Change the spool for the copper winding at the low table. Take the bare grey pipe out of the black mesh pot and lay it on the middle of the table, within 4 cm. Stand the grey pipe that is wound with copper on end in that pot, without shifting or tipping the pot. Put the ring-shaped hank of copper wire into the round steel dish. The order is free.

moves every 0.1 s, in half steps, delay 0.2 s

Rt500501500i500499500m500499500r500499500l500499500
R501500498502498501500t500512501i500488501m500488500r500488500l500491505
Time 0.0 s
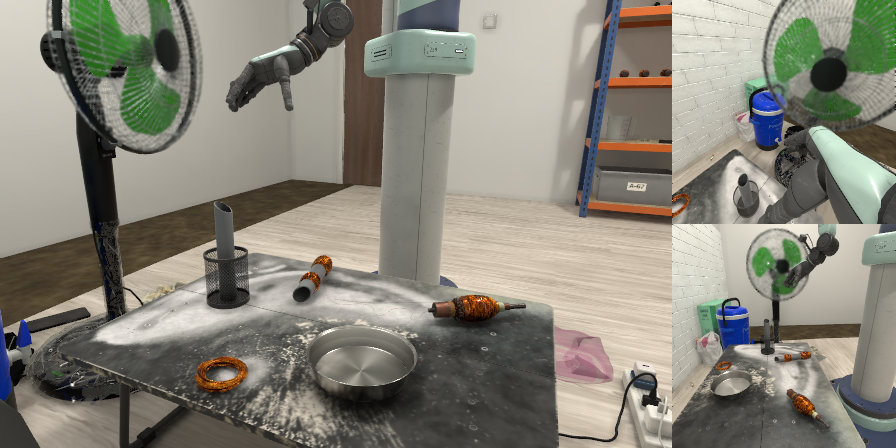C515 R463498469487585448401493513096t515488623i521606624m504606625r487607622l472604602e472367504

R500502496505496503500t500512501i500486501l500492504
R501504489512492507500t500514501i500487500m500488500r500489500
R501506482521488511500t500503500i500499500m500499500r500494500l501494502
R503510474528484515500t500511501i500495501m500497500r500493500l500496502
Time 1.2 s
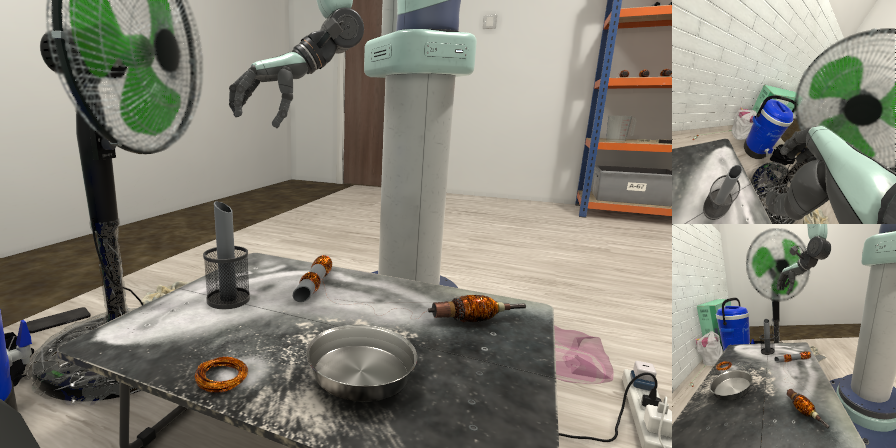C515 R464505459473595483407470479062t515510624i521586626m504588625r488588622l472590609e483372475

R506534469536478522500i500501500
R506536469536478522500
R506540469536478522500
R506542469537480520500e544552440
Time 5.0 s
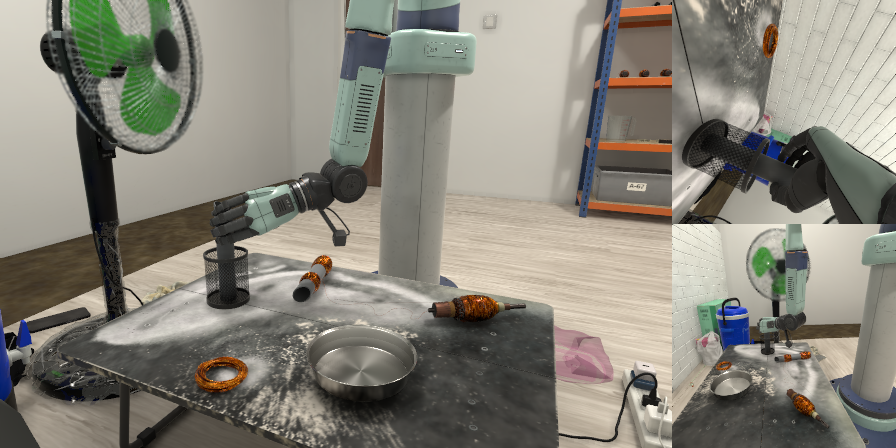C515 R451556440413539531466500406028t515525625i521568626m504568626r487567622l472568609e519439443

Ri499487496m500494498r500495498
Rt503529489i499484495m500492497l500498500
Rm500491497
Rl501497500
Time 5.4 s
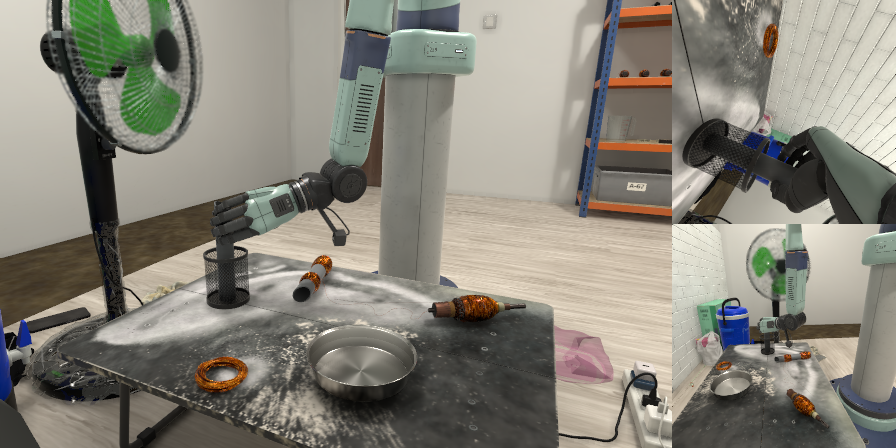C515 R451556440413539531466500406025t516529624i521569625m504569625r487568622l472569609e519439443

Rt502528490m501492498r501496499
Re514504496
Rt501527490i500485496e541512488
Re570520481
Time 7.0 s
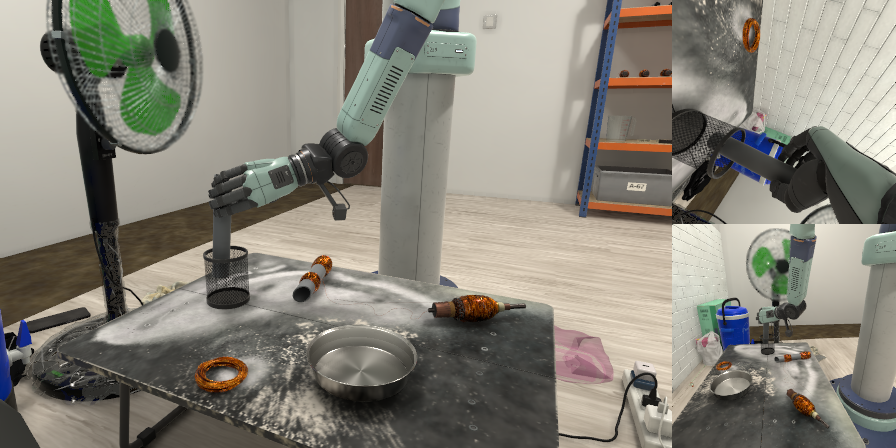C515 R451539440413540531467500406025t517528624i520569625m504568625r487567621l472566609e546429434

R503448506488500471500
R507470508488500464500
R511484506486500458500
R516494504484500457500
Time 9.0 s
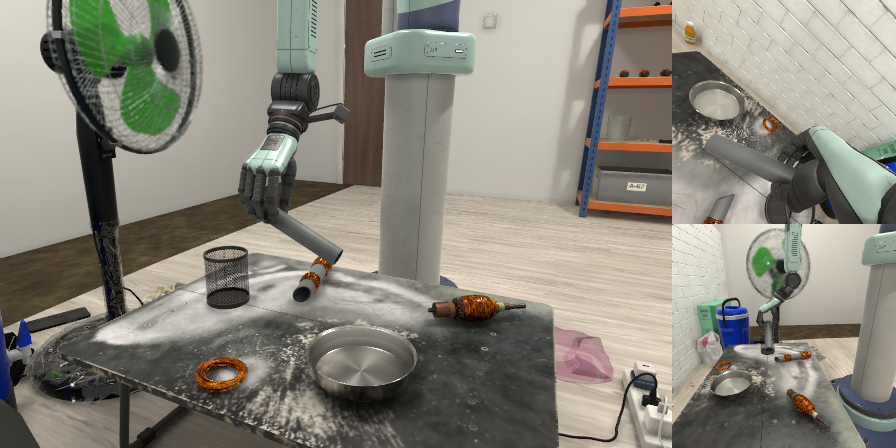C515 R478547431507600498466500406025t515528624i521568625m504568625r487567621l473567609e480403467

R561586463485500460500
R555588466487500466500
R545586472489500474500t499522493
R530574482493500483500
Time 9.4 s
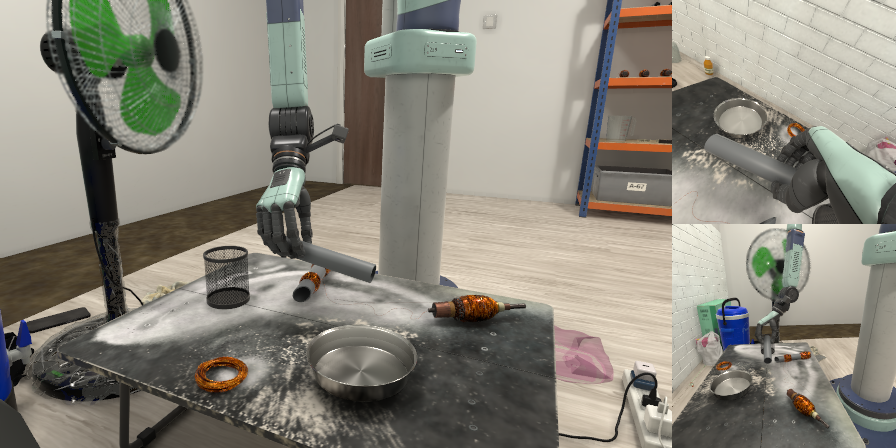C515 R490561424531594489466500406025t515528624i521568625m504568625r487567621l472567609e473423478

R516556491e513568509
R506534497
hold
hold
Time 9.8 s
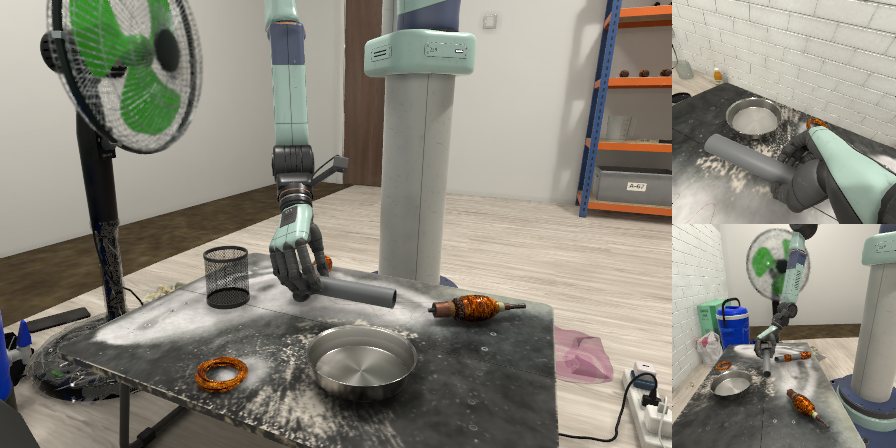C515 R495573421541590486467500406026t515527624i521568625m504568625r487567621l472567609e475437480

hold
hold
R500508500498500499500
R499516502499500497500
R496532503498500495500
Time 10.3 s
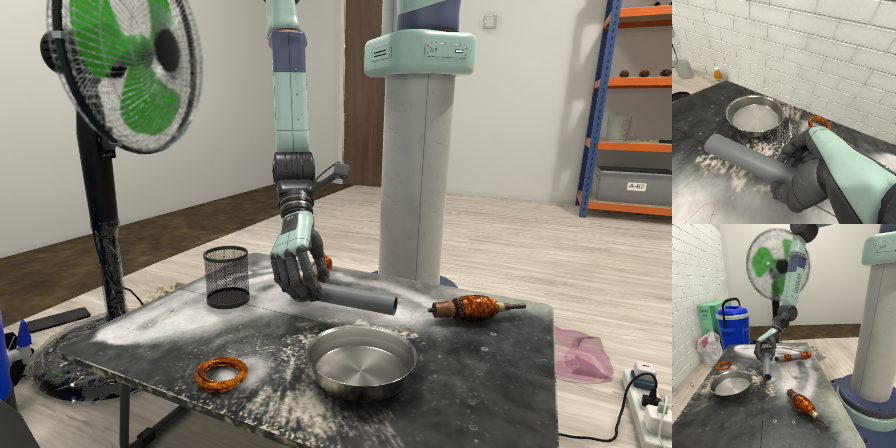C515 R495574421540590486466500406026t515527624i521568625m504568625r487567621l472567609e475438480

R496542503498500495500
R496542503
R499536502499500497500t500517495i500491498m501496499r501498500
R497526501t500506499i500497500m500499500r500499500
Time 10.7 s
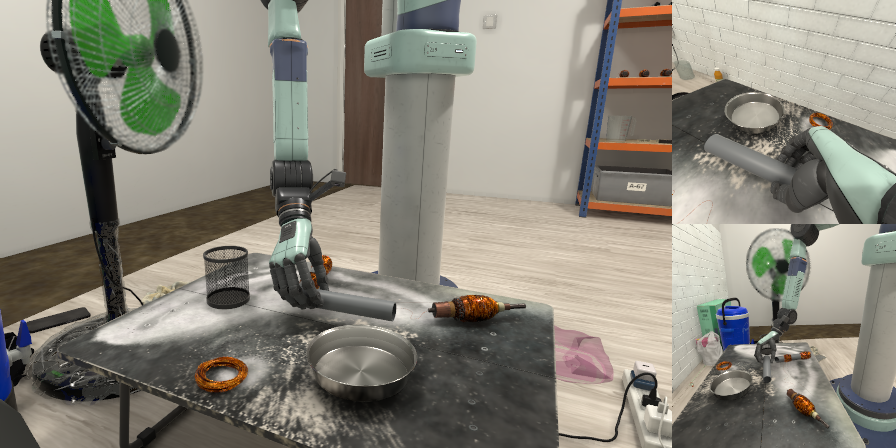C515 R495580421543589485466500406026t515527624i521568625m504568625r487567621l472567609e478444480

R497516501t500499500i500501500m500501500r500501500l500501500
Rt499497500i500503500m500503500r500503500l500504500
R500502500t499496500i500505500m500505500r500505500
Rt500489500i500510500m500509500r500510500l500512500
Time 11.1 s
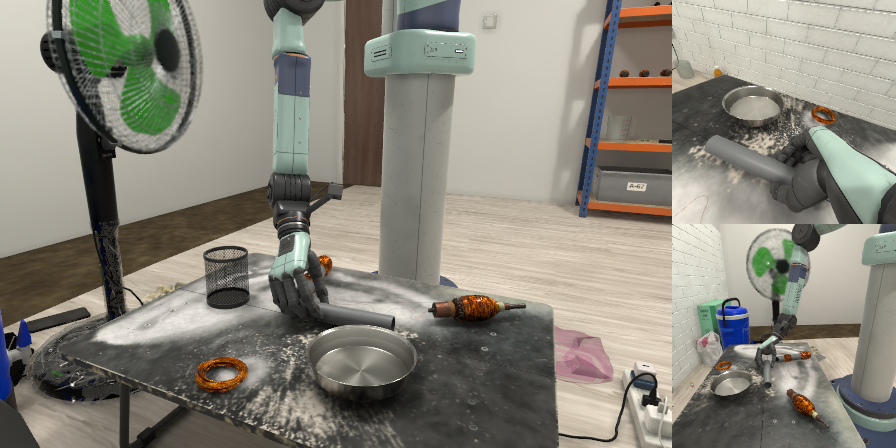C515 R494584421544589485466500406029t515526625i521569626m504569625r487568622l472567609e480448480

Rt500491500i500506500m500506500r500508500l500510500
Rt501495500r500509500
Rr500506500
Rr500505500
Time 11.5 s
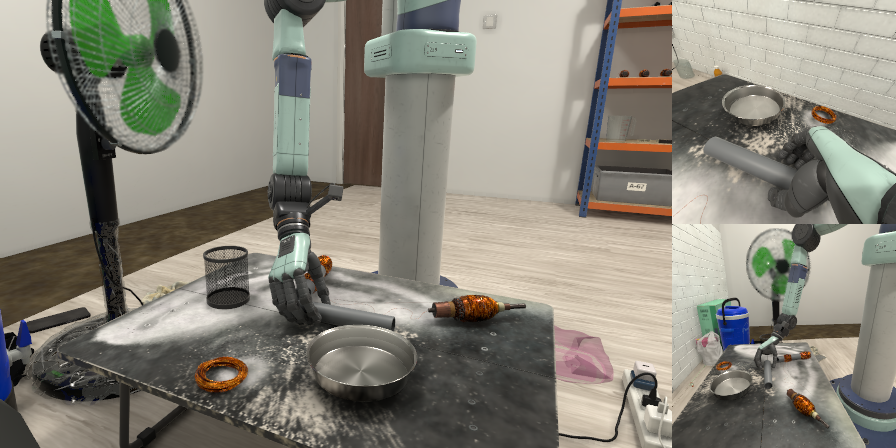C515 R494584421544589485466500406046t515516625i521578626m504577625r487577621l472579609e480448480

R500498500
R498490499r500501500
R496476500t500495500i500505500m500506500r500504500l500506500
R493454501t500493500i500507500m500507500r500503500l501505500
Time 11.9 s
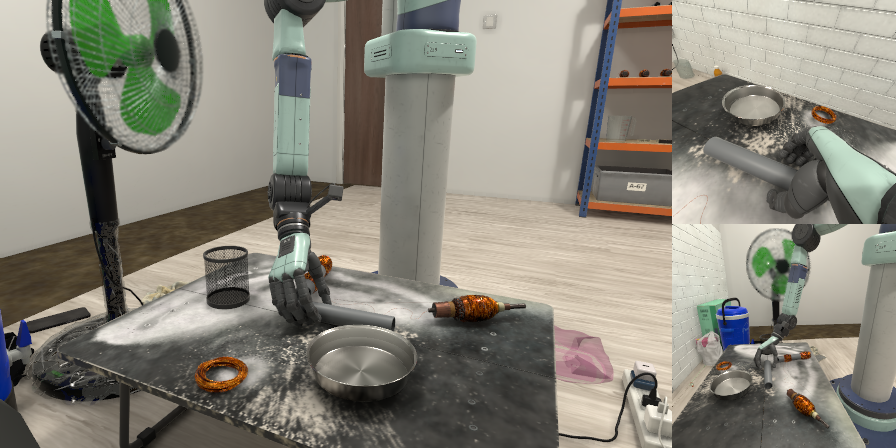C515 R494584421544589485466500406046t515516625i521577626m504577625r488582621l472580609e480447480

R488436501501500503500t500495500i500505500m500505500r500501500l501504500
R480430491501496510500t500494500i500506500m500505500r500503500l500505500e470428504
R474436481502492517500e480432496
R468454467504490527500
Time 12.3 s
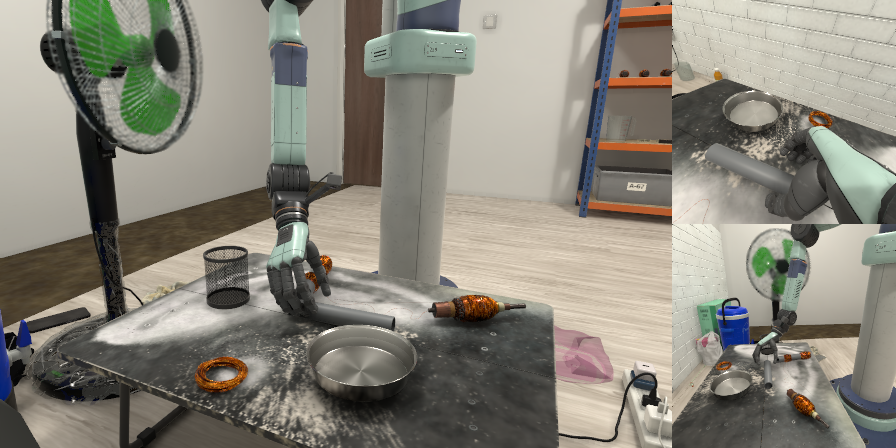C515 R493576421543589485466500406058t515510625i521584626m504584625r487585621l473586609e475438480

R462472457506488535500
R460486449508484541500
R459494446508484541500
R458498443507484542500
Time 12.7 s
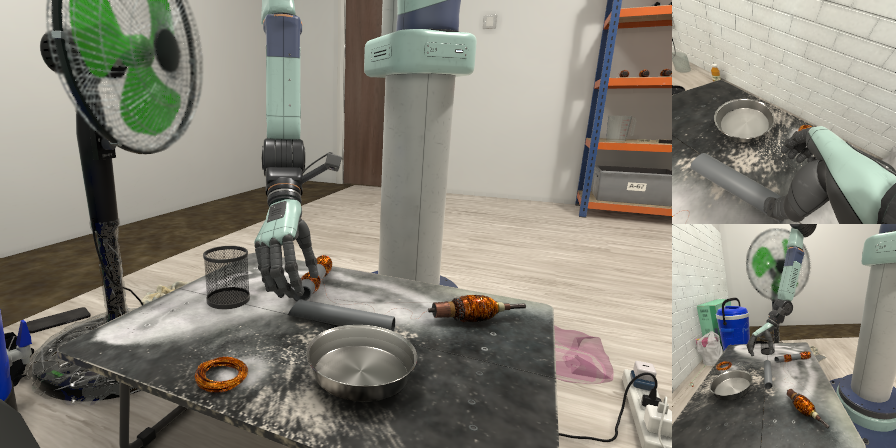C515 R486569415528595489472497404065t515507625i521587626m504587625r487587621l472590609e476429475

R459502446508484543500
R457504445507484545500
R457508445507484545500
R458512443507484545500
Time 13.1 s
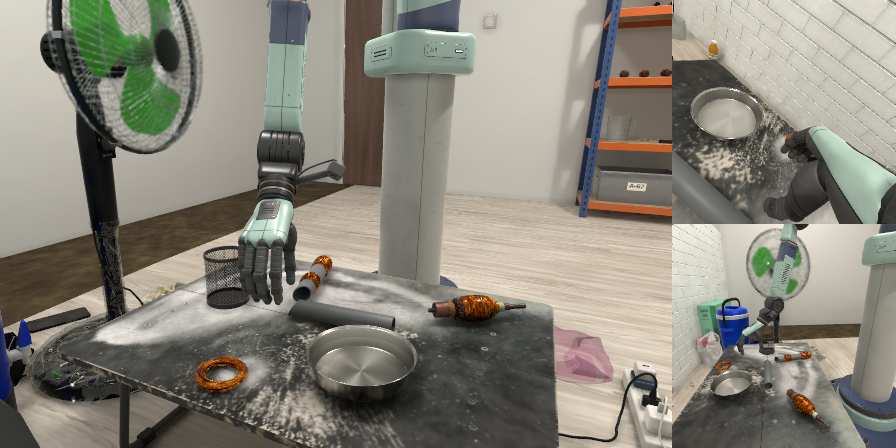C515 R478569406504600496483496402065t515507625i521587626m504587625r487588621l472589609e486427462

R459514446508484543500
R461514447508484541500
R464516453507486538500
R473512462504490530500
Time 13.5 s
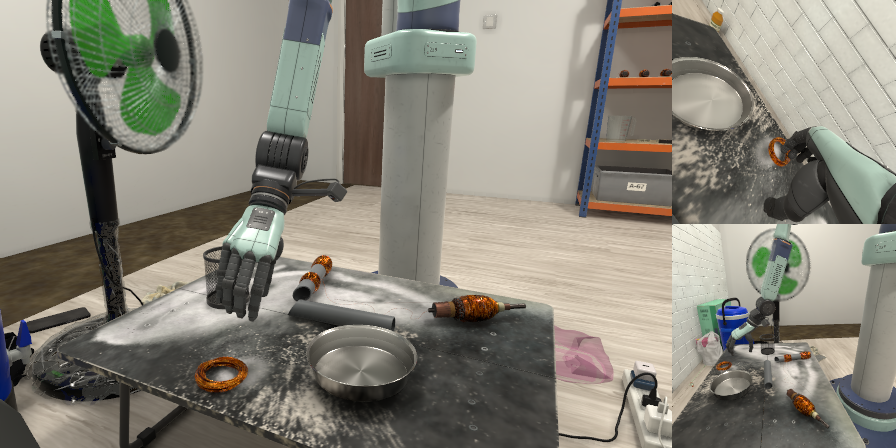C515 R470570397478598499494498400065t515507625i521587626m504587625r487588621l472589609e501431450

R483510477502492522500
R491506488501496512500
hold
hold
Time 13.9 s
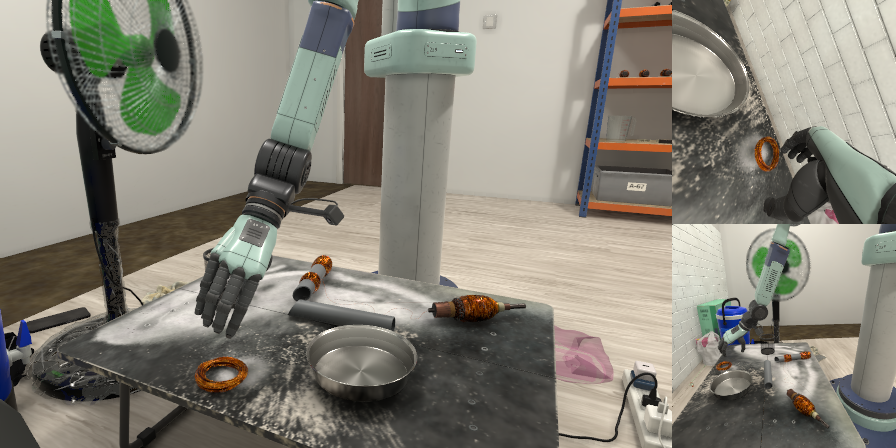C515 R465572391462593500500500400065t515507625i521587626m504587625r487588621l472589609e510437446

hold
R500510500
R500522500
R499542502
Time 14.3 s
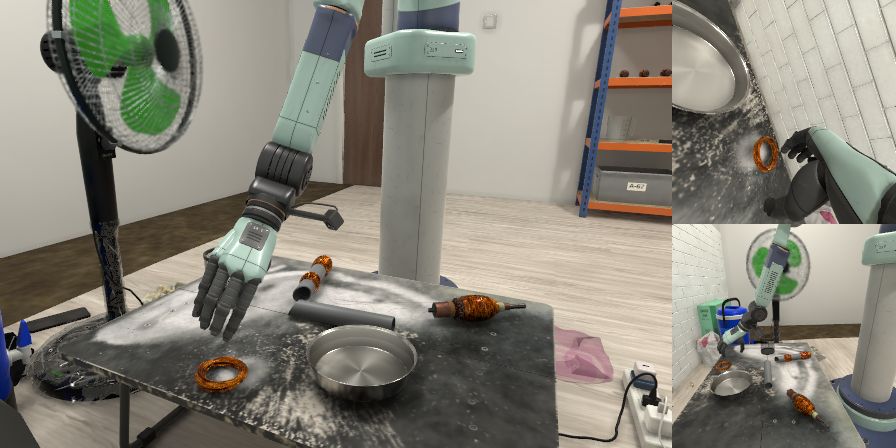C515 R464572390461592500501500400065t515507625i521587626m504587625r487588621l472589609e510438446

R499556502
R500558500
R500552500t500505500i500496500m500495500r500495500l500495500
R500536500
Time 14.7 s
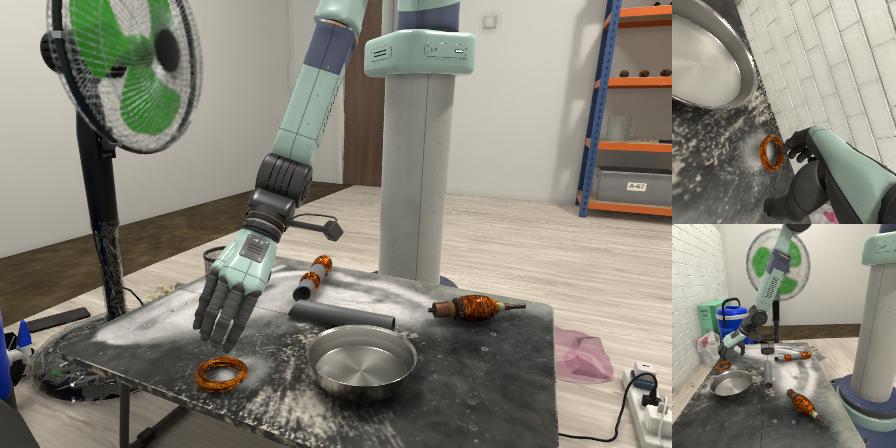C515 R464580390461592500501500400065t515507625i521587626m504587625r487588621l472589609e511448450

R500522500i500496500m500495500r500495500l500496500
R500510500t500504500i500496500m500495500r500495500l500496500
Rt500504500i500496500m500495500r500495500l500495500
Ri500495500m500495500r500495500
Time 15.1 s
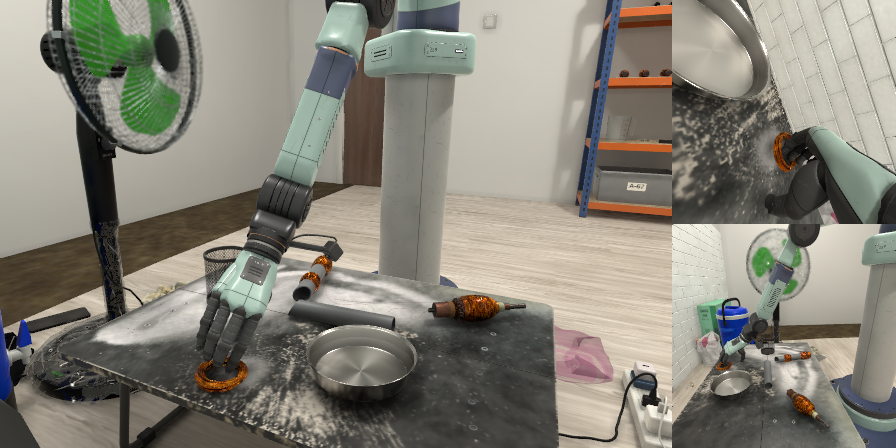C515 R464586390461592500500500400056t515511625i521583626m504582625r488582621l472584609e511454454

Rt500504500m500495500r500495500l500496500
Rt500504500i500495500m500495500r500495500l500495500
Rt500504500i500495500m500494500r500495500l500495500
Rt500504500i500495500m500494500r500495500l500495500
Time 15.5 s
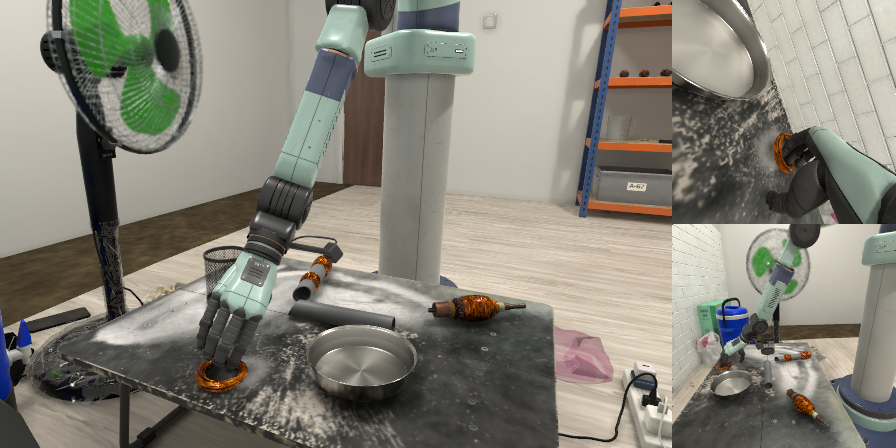C515 R464586390461592499501499400047t515516625i521580626m504575626r488576621l473578609e511454454

Rt500504500i500494500m500494500r500495500l500495500
Rt500505500i500494500m500494500r500495500l500495500
Rt500505500i500494500m500494500r500495500l500495500
Rt500505500i500493500m500494500r500495500l500495500
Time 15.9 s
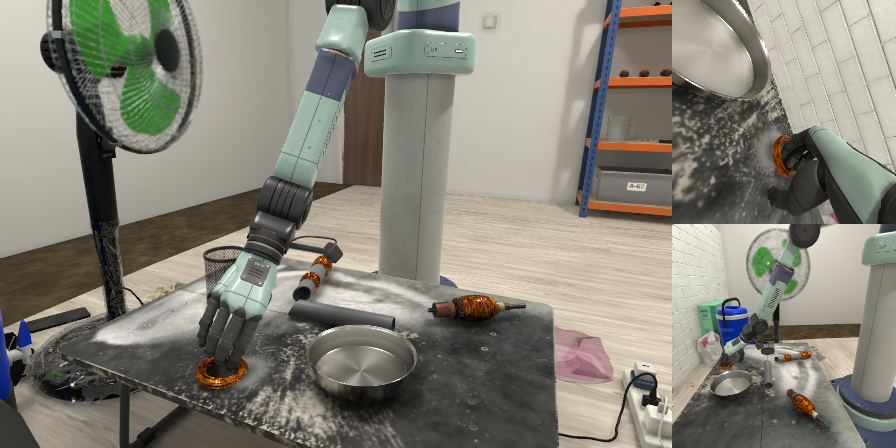C515 R464586390461592499501499400036t515521625i521576626m504568626r488569621l473571609e511454454

Rt500505500i500493500m500494500r500495500l500495500
Rt500505499i501492499m500494499r500495500l500495500
Rt500506499i501492499m500494499r500495500l500495500
Rt499505500i500493500r500495500l500495500
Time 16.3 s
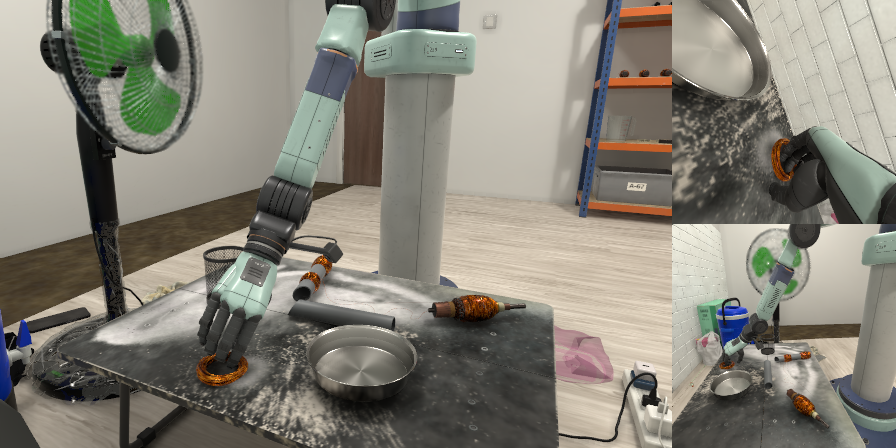C515 R464586390461592499501499400024t516527625i520569626m504561626r488563621l473565609e511454454

Ri500495500r500496500l500496500
Rt500503500i500494499m500499500
Rt500505500i500493499
Rt500505500
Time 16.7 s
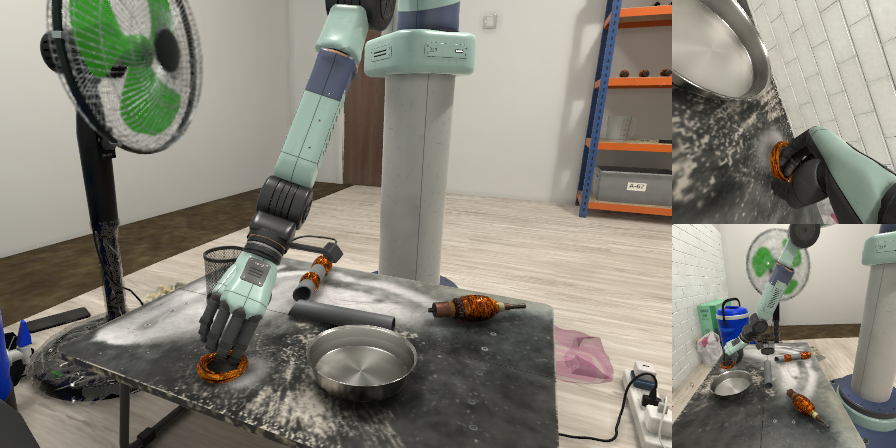C515 R464586390461592499501499400013t515532624i521563626m504557625r488557622l473559609e511454454

Rt501506498i500497499m500498499r500497500l500496500
Rt502517494i500493497m500495498
Rt503523490i500489495m500493496r500497500
Rt502521492i500490496m500493497
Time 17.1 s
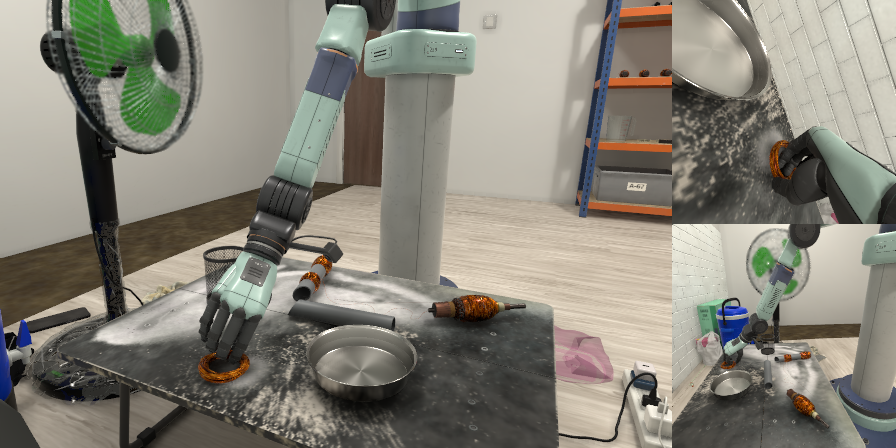C515 R464586390461592499501500400010t515533625i521560625m504557625r488555622l473557609e511454454

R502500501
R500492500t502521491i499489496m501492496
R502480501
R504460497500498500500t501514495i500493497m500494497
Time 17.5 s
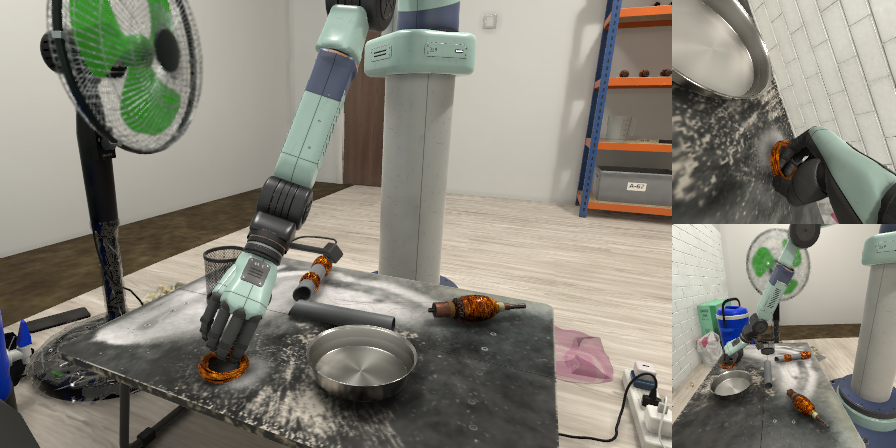C515 R464586390461592500501500400008t515535624i521559625m504557625r488553622l473555609e511454453

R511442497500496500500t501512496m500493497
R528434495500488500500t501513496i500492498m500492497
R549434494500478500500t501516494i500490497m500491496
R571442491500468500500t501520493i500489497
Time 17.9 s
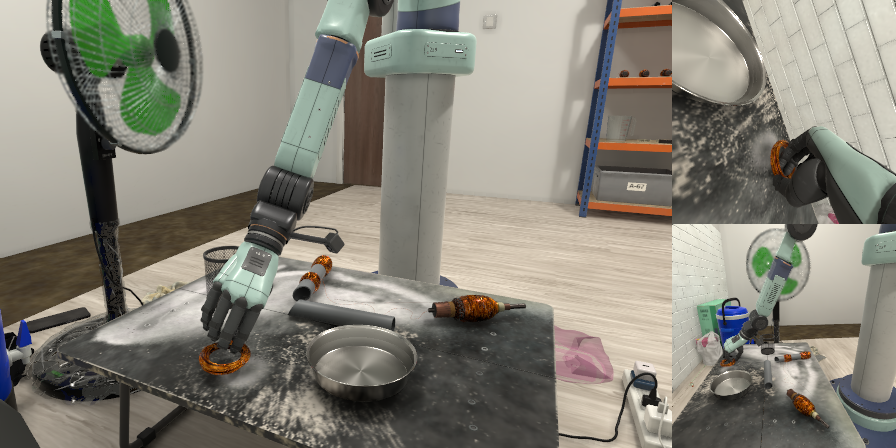C515 R465579390461592499502500400008t516536623i521559625m504558625r488553622l473555609e511443448

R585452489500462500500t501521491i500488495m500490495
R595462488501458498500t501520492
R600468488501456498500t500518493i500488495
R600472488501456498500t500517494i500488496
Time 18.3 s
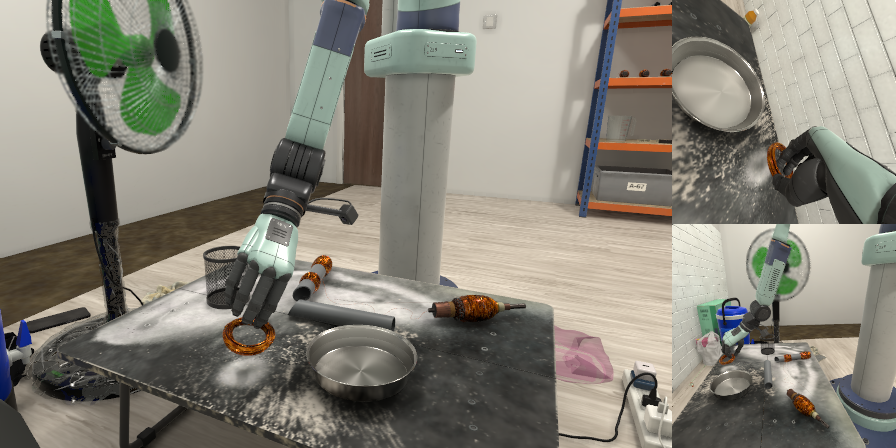C515 R477569388461592491521500402007t516537623i520560625m503558626r488553622l473555609e513431443

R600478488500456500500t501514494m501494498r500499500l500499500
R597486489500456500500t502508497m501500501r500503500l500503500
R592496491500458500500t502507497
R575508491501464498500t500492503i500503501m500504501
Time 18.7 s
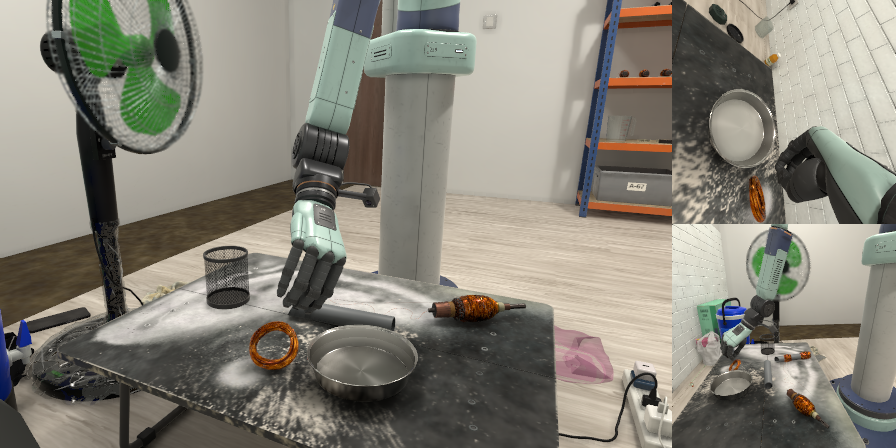C515 R495564386465592482546500411000t515547620i521554624m504551623r488553622l473555609e518425440

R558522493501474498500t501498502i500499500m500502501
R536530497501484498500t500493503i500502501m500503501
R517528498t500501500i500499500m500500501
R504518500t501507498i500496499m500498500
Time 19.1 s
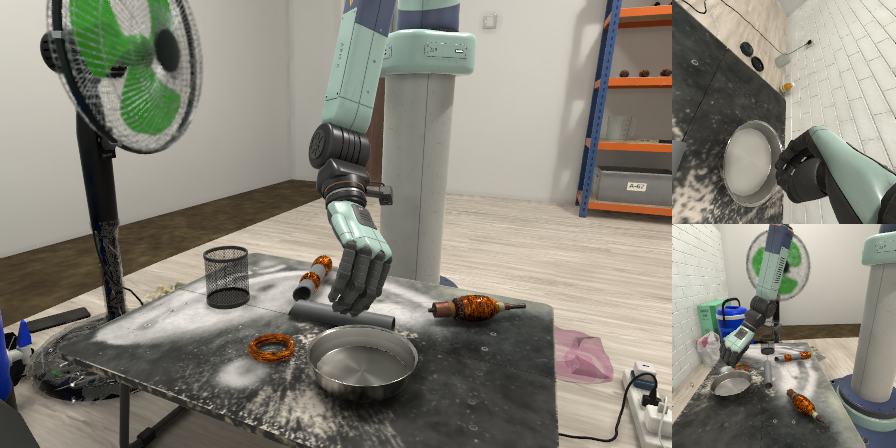C515 R508566384470592475563500422000t515543622i521556624m504554624r488556622l473558609e521427439

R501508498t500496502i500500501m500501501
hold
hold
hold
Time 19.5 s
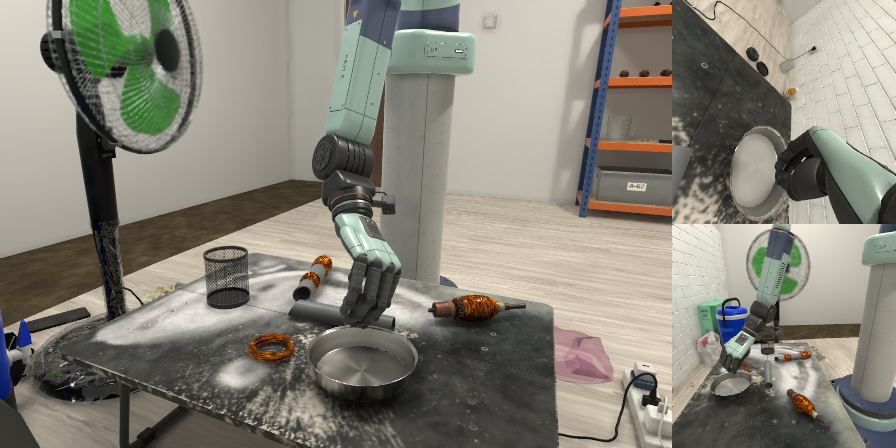C515 R509569384470592475565500424000t515542623i521556625m504554625r488556622l473558609e522430439

R491498504t500492500i500507500m500508500r500508500l500507500
R478498511t500483500i500517500m500517500r500513500l500513500
R455496524i500514500r500512500
R436496534i500509500r500510500l500509500
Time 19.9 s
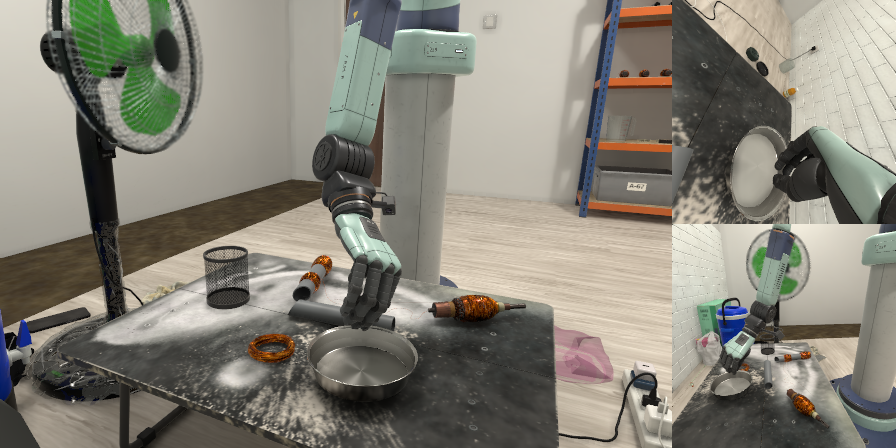C515 R509569384470592475564500424011t515534625i521560626m504560626r488560622l473562609e521429439

R420498543l500506500
R409500546
R404506551
R404512551
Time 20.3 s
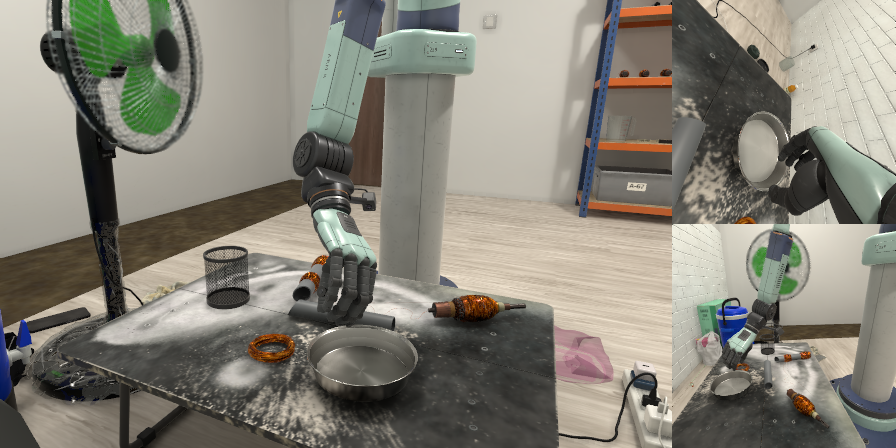C515 R498568390470592475564500424036t515522625i521572626m504572626r487573622l473574609e514429442

R410518549
R418518542
R439516533
R458512523
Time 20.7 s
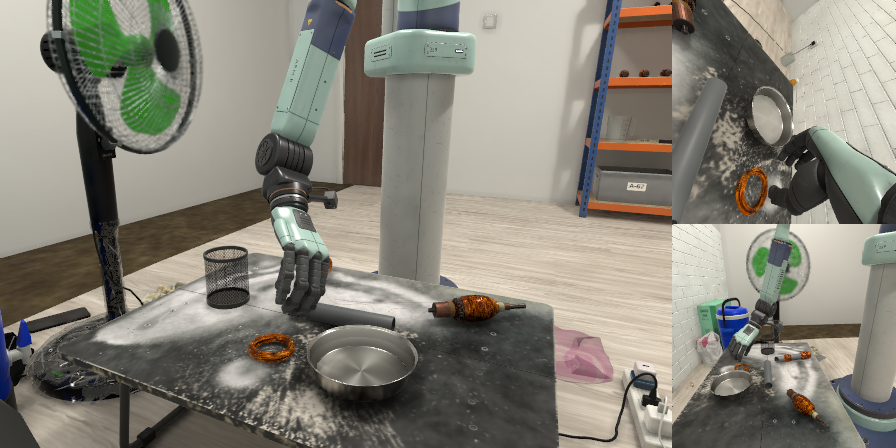C515 R481570399471592475564500424036t515521625i521572626m504572626r487573622l473575609e505434448

R478506511
hold
hold
hold
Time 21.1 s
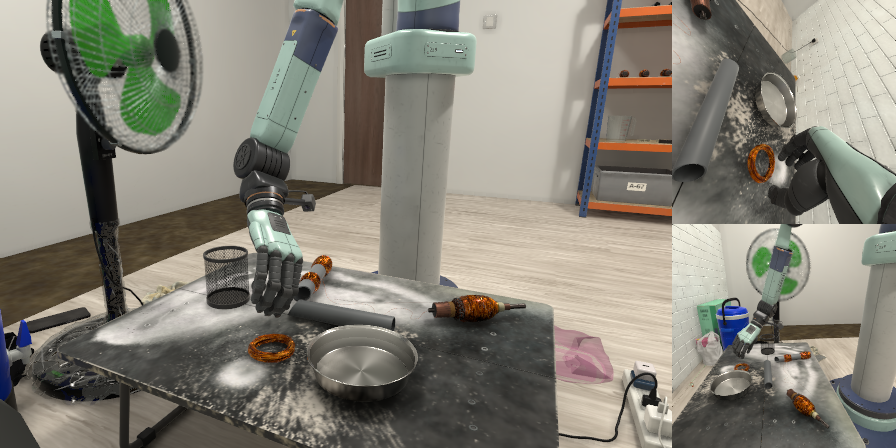C515 R474572402471592475564500424036t515521625i521572626m504572626r487573622l473575609e503436450

R500510500
R500522500
R497542501
R497556501
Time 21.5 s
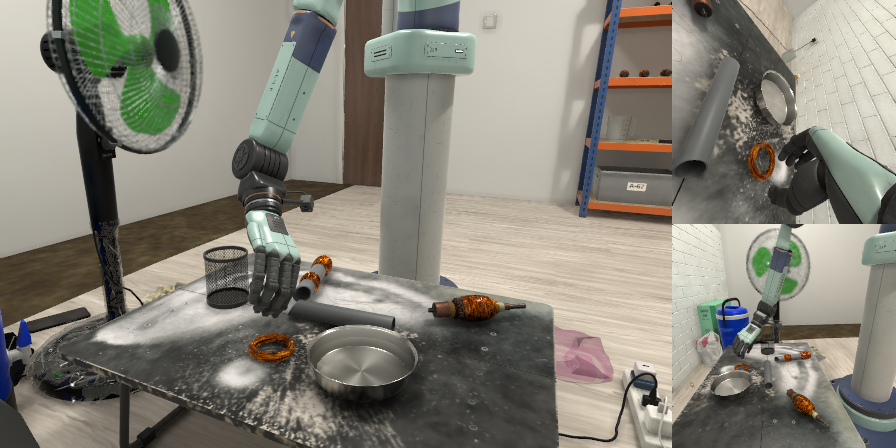C515 R474574402470592475564500424036t515521625i521572626m504572626r487573622l473575609e503438451

R497560501
R500552500t500507500i500493500m500494500r500495500l499496500
R500536500
R500522500t500507500i500493500m500494500r500495500l500496500
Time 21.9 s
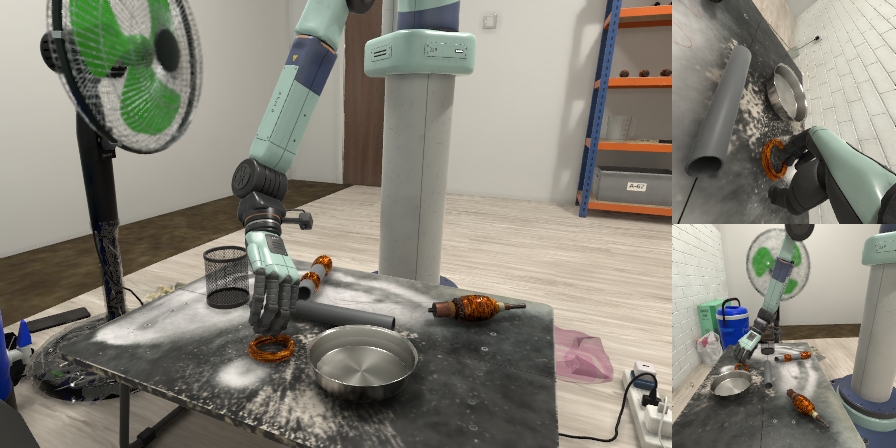C515 R474583402471592475565500424033t515523625i521571626m504571626r487572622l473574609e504449455

Rt500506500i500493500m500494500r500495500l500495500
Rt500505500i500493500m500494500r500495500l500495500
Rt500505500i500493500m500494500r500495500l500495500
Rt500505499i500493499m500494499r500495500l500494500
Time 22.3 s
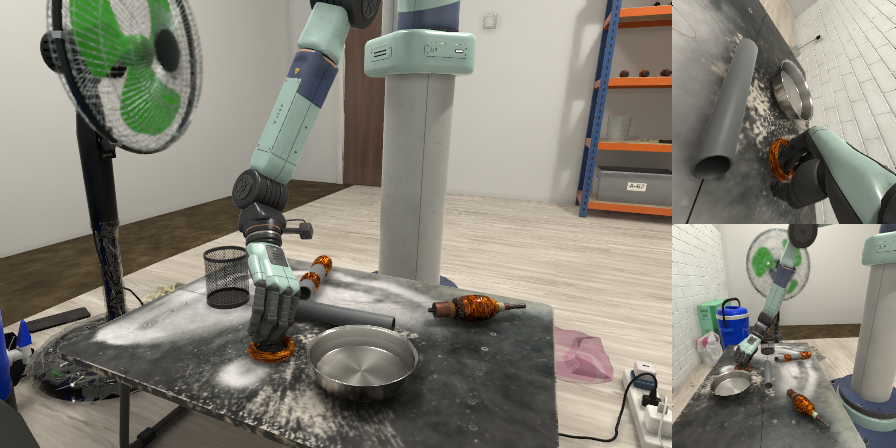C515 R474586402471592475565499424016t515531625i521562626m504563626r487565622l472568609e504452457

Rt500505500i500495499r500495500l500494500
Rt500509497i500493498m500498499r500491500l500490500
Rt501518493i499489496m500496498
Rt502521492i499487495
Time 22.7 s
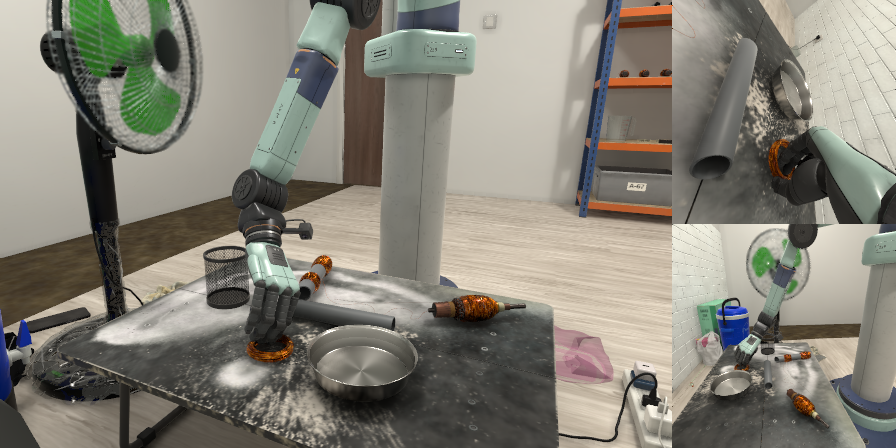C515 R474586402471592474564499424010t515534625i521559626m504559626r487558622l472560610e504452457

Rt502517493i499488495
Rt501517494i500487496m500494498r500498500l500499500
Rr500499500
Rt501518493i500487495
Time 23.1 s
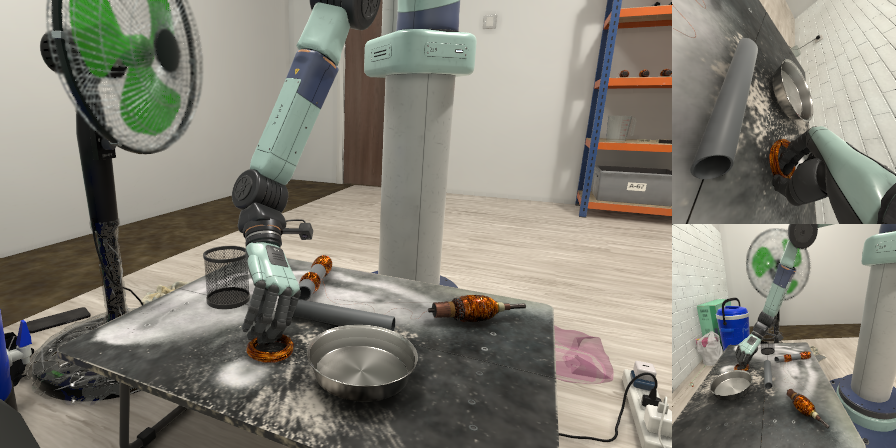C515 R474586402471592474564499424008t516536624i520559626m504559625r487553622l472555609e504452457

R500496504t501517494
R501484503t501516495i499489496
R503460499t501512496i500491497m500496498
R507438495500498500500t501510497i500492498
